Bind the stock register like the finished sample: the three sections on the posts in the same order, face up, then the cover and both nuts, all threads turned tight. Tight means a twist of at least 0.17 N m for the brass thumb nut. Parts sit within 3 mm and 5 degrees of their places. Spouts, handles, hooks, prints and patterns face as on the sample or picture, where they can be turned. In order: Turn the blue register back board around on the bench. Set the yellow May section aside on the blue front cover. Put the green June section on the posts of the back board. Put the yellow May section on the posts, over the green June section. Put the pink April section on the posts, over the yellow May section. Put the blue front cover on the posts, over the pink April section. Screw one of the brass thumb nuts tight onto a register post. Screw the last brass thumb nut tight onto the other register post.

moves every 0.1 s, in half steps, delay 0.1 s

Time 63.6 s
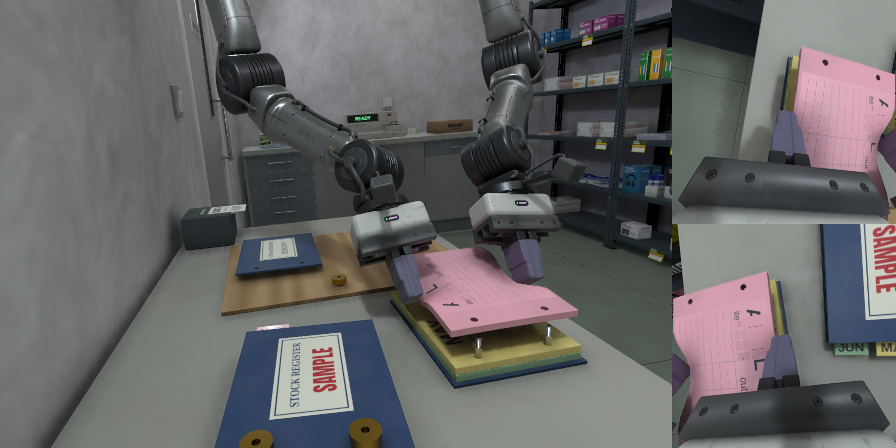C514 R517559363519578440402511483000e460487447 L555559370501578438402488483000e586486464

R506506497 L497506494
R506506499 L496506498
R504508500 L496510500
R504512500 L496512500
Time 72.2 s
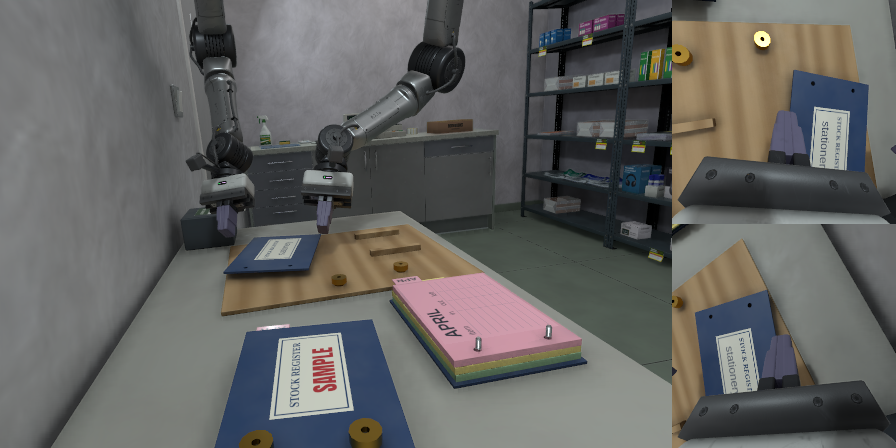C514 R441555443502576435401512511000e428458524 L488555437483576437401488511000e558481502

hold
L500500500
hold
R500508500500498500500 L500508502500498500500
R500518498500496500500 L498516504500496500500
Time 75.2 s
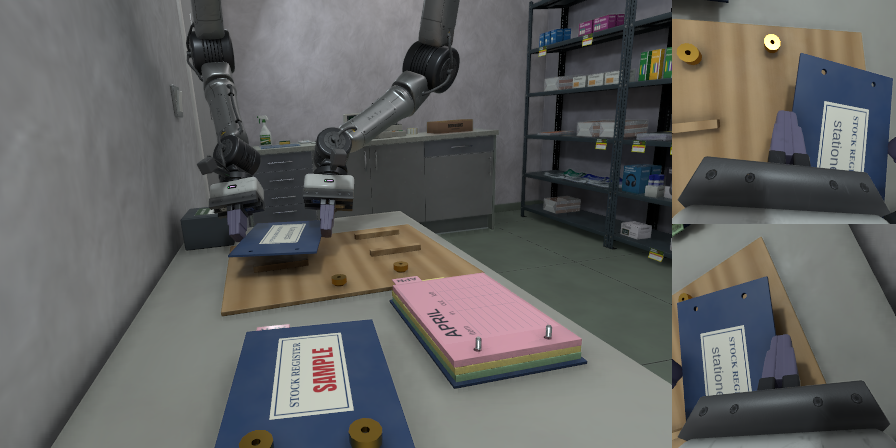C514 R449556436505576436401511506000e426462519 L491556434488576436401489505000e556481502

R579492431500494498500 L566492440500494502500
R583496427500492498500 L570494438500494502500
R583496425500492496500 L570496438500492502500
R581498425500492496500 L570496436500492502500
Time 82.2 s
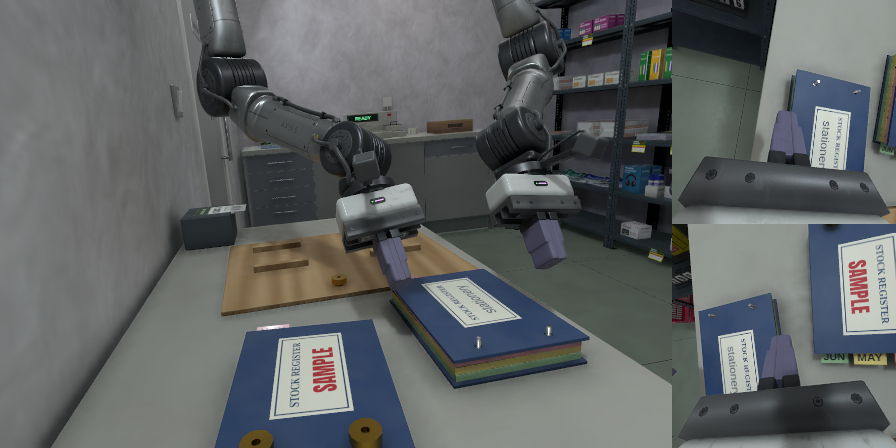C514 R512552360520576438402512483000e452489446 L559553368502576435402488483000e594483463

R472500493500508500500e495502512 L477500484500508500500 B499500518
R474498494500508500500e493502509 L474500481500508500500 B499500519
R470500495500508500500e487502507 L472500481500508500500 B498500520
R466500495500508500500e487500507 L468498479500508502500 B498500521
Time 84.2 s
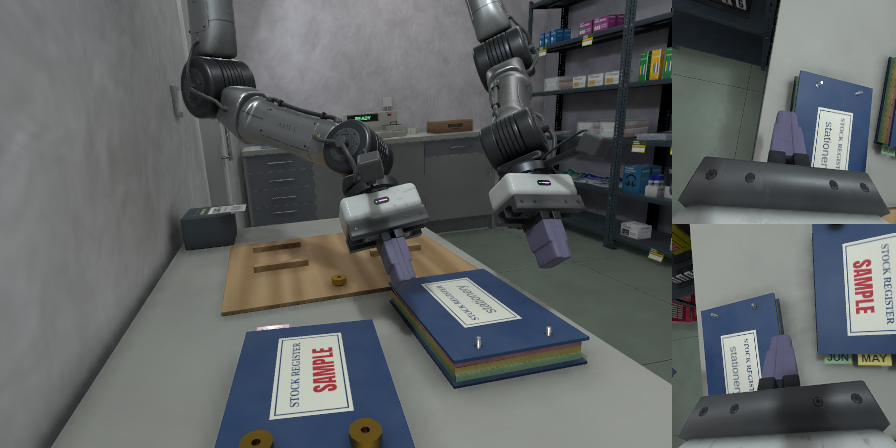C514 R513553360521576439402513483000e447489440 L561553368503576435402488482000e583484469

R470500495500508500500 L474498479500510500500 B499501522
R469500493500508500500 L472500481500508500500 B499500521
R467502493500508500500 L472500481500506500500 B499500520
R470500493500508500500 L470500481500508500500 B498500518
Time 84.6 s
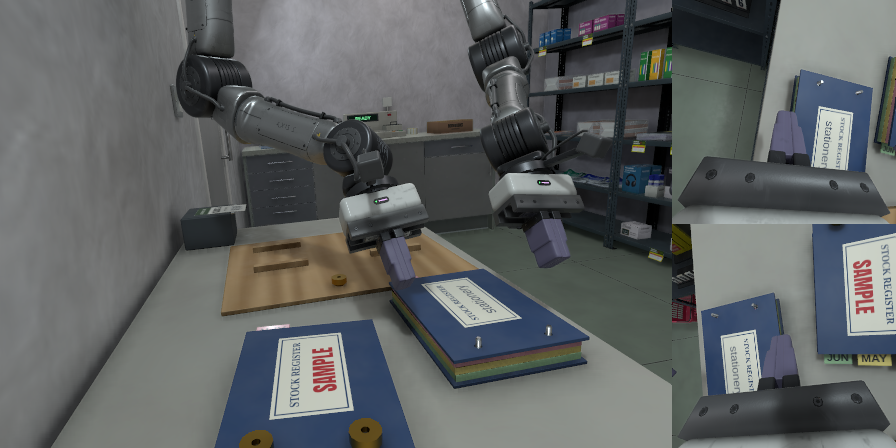C514 R514553360521576439402513482000e446489438 L561553369503576435402488482000e581483470

R476500496500508500500 L477500484500508500500 B498501517
R474500496500506502500 L477500486500506500500 B499501516
R478500496500506500500 L481500486500506500500 B499500515
R480500494 L481500486 B499500513
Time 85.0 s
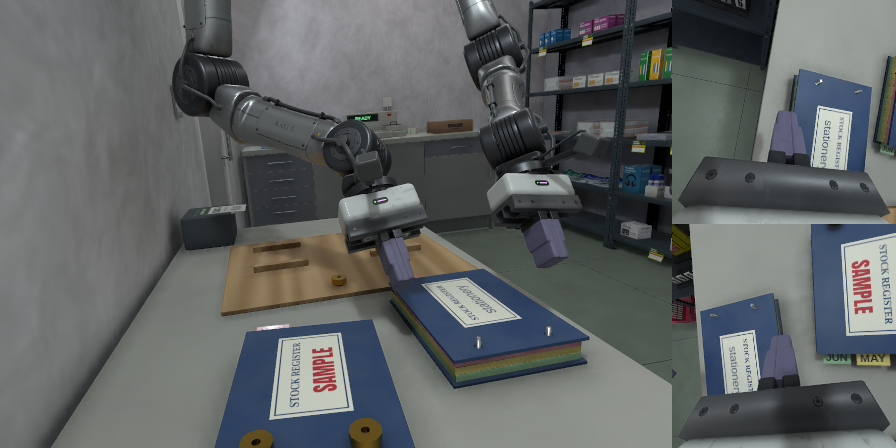C514 R513553360521576438402512483000e445488437 L561553369503576435402488482000e579482470

R482500496500504500500 L483500488500504500500 B500501512
R486500499500504500500 L487500493500504500500 B500500510
R488500497500504500500 L489498491500504500500 B499500509
R484500497 L487500493 B499500507
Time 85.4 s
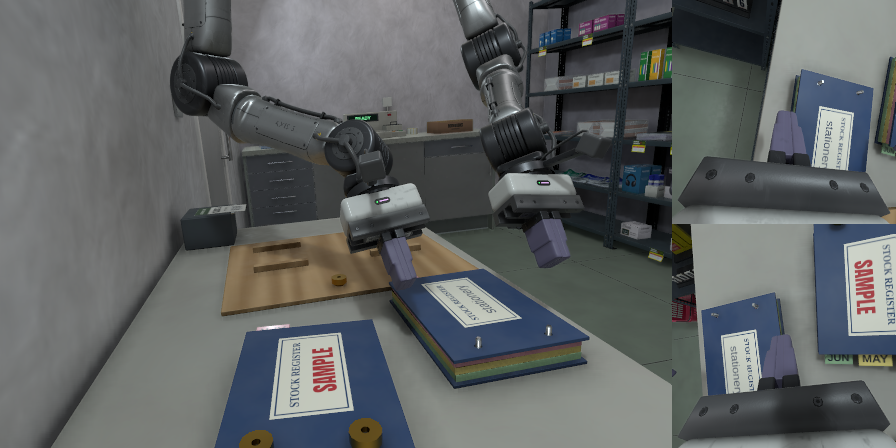C514 R514553360521576439402513482000e445488436 L561553369503576435402488482000e578482470

R494500499500502500500 L494500495500502500500 B500500505
R496500500 B500500503
L498500496
R498500500
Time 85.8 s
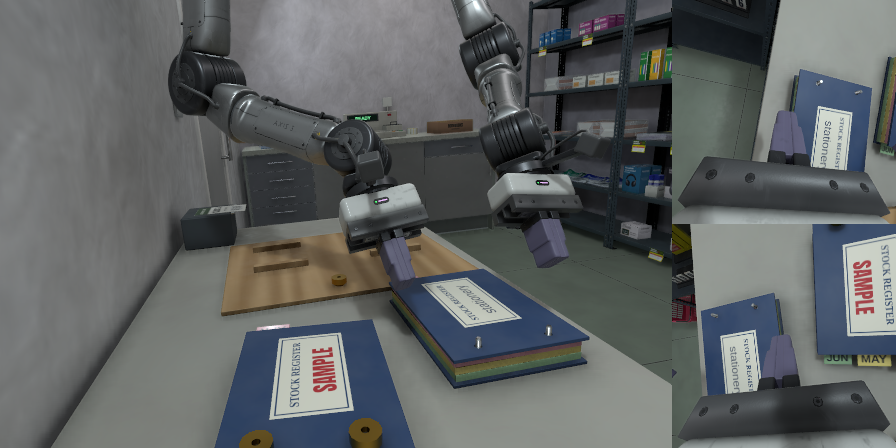C514 R514553360521576438402513482000e444488436 L561552369503576435402488482000e577481470

hold
hold
hold
R499500506502500500500 L500500502500502500500
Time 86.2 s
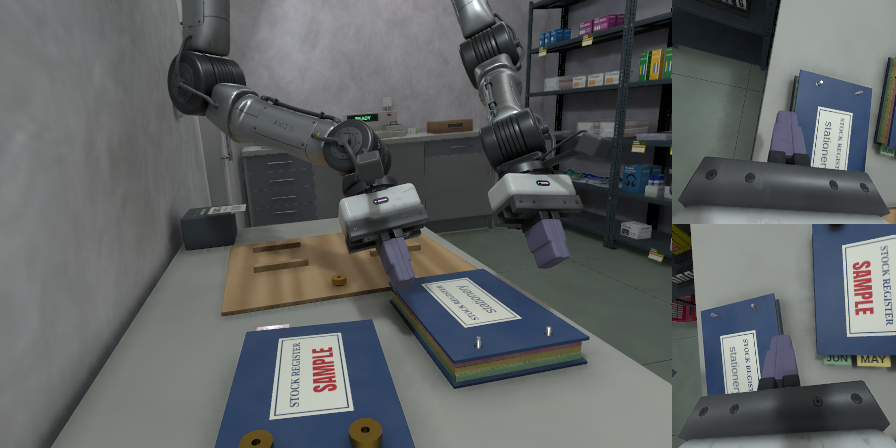C514 R513553360521576438402512482000e444488436 L561553369503576435402488482000e577481470

R501502514504500502510 L502500504500506500500
R505506537512498505506 L505498513500514498500
R509508559519496508511 L508496521500522496500
R509510581527496513500 L512496527500528496500
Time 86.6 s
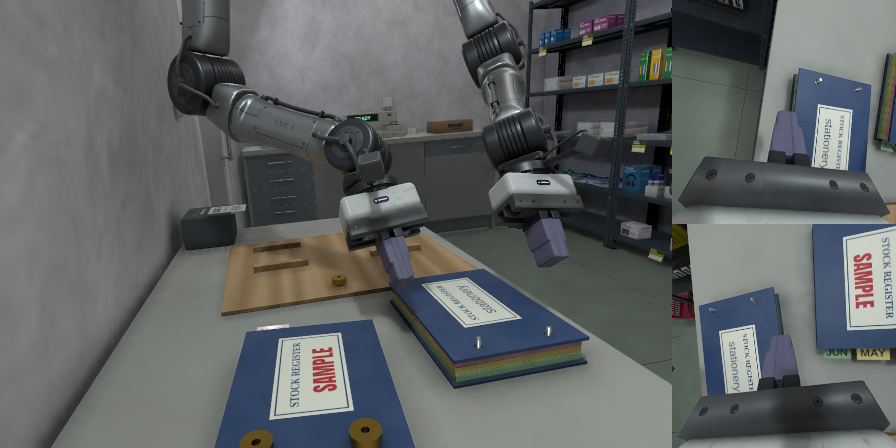C514 R514553363520579441402511482002e444488437 L561552370500576435402489487000e579481470

R509510595531496515509 L511494529500534496500
R513506602533494515500e509498533 L513494533503538494500
R513504602535494513521e513498533 L513494535503538494500
R511504601535494513500e515500532 L511494535500538496500e578452485
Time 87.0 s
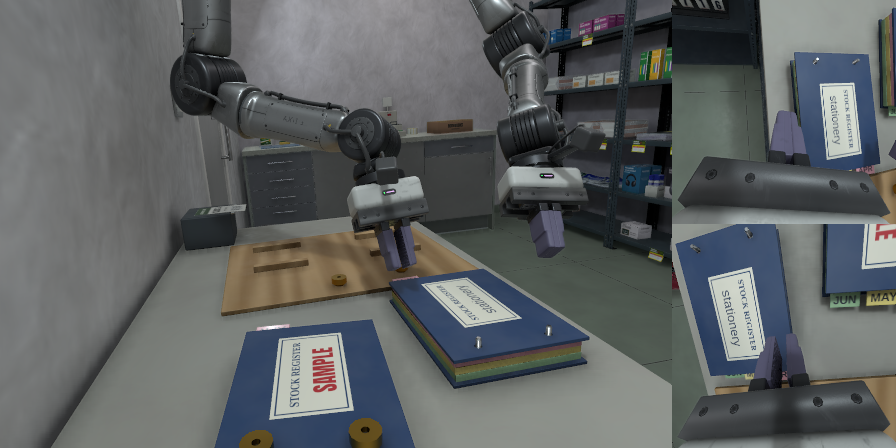C514 R516555379515589457402507481010e444488442 L563551375490576436401492506000e593476472

R511506601535494515511 L511494535500538496500e579442473
R511512595533494515500 L515494536502538496500e574434463
R510518587531494513506 L515494536503538494500e562432458
R505524573525496510500 L513494535503538494500e553428451
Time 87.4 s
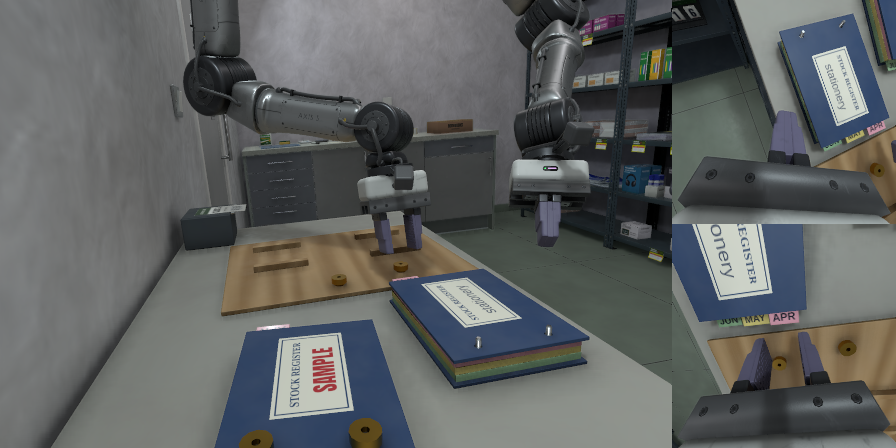C514 R519556402506598483403502477034e448487448 L566550383475578442407496535000e608466468

R505524559521498508500 L511494535502538496500e541428444
R505518537514498505500 L513494535502536496500e532428441
R502510518508498503500 L513494533500536496500
L511496531500534496500
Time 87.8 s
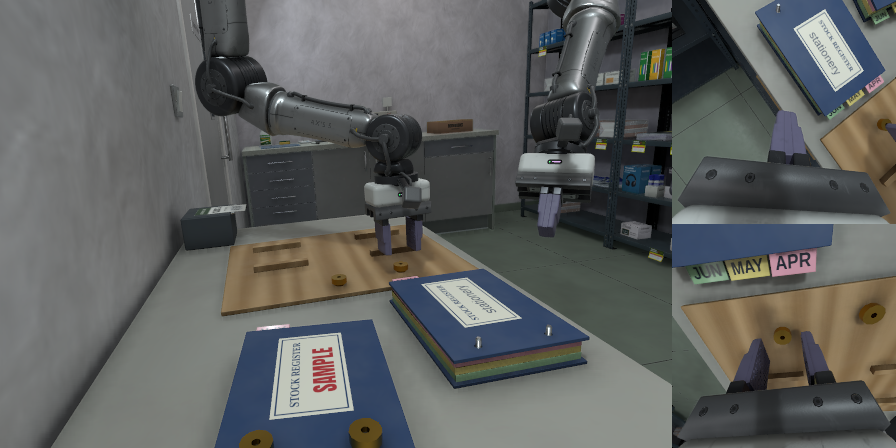C514 R520561415501600499403500475041e451487451 L569549390464579451419498558000e617452458

L510496525502528496500
L504498516502518496500
L501498508500510498500
hold
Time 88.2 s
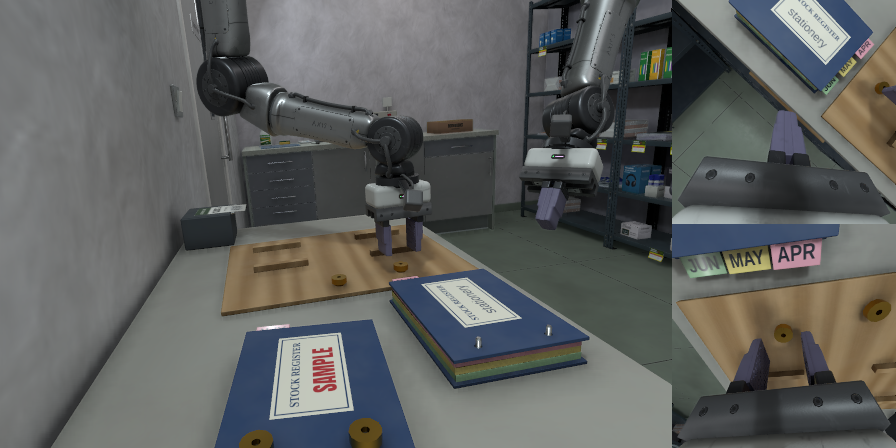C514 R521561415500600500403500475041e452487451 L571548396457581459432500573000e618443450

hold
hold
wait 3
R500500502
hold
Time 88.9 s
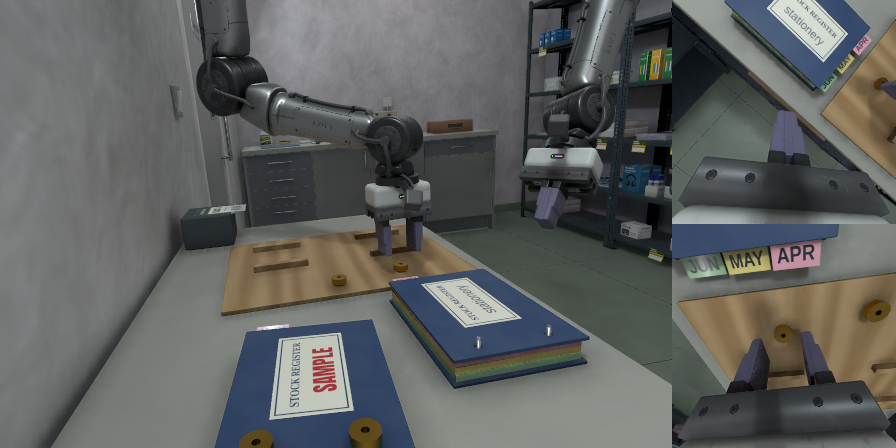C514 R520561415500600500403500475041e452487451 L571548396457581460433501574000e618443450

hold
hold
R500508500
R500518498
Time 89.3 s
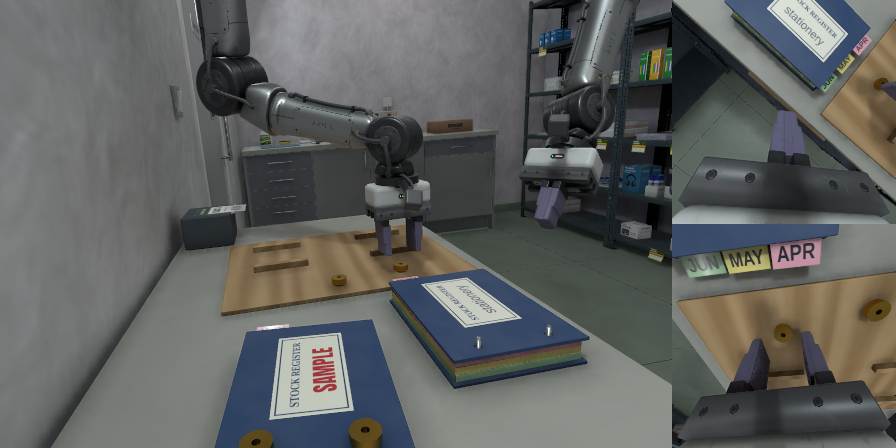C514 R520561416500600500403500475041e452487451 L571548396457581460433501574000e618443450

R500530498
R502534498500502500496
R500530500
R500520500
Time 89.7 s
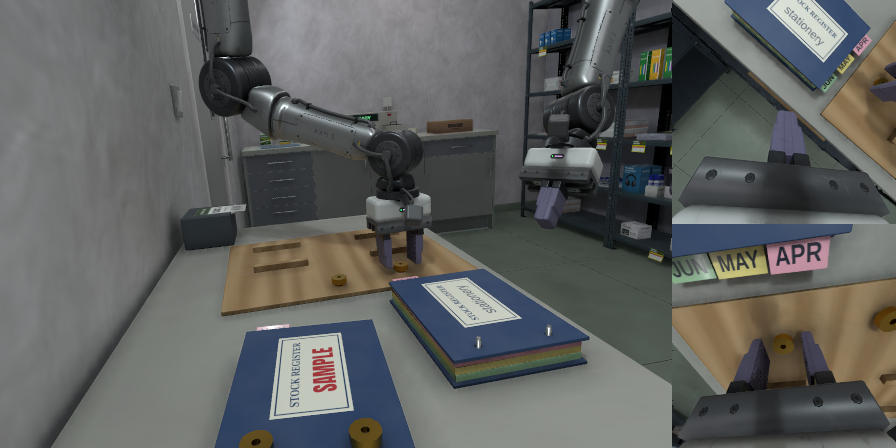C514 R521567415500600500403500476041e453488449 L571548396457581460433501574000e618443450

hold
hold
hold
R500500500500500502482
